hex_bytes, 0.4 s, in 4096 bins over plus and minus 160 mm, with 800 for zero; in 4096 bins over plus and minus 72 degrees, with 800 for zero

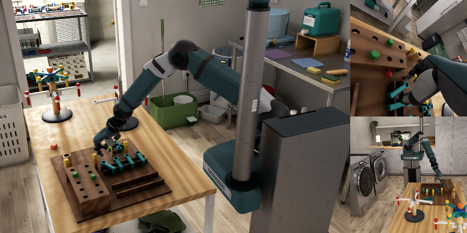R -278 849 1309, 15 98 11, -96 12 24, 25, tips 15 19 124, 16 73 125, 6 43 74. Base. Camera 978, 0 46 89, 100 0 0

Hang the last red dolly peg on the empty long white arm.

84F8AE96E733A1FACEBC1800800800800800800800800800800800800
